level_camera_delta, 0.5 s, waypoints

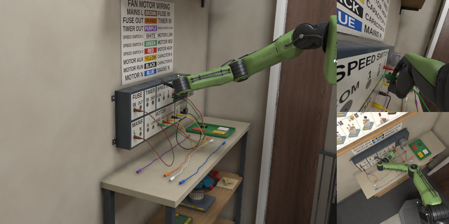R 50 375 1686, -22 79 57, 43 -44 79, 1, tips 18 35 106, 18 56 109, 7 45 64, -10 43 57. Base. Camera 647, 1 25 97, 100 -2 0

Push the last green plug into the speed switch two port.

R498497502500500500501t501504498i501496498m500500500r500501499 B500500499
